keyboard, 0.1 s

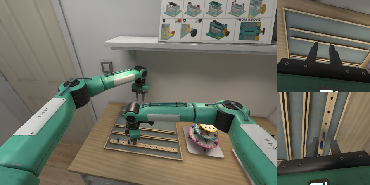R -27 549 349, 0 100 0, 23 0 -97, 30. L 11 467 616, 1 100 0, 99 -1 -13, 30. Base. Camera 614, 0 55 83, 100 0 0

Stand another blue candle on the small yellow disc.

R> f4
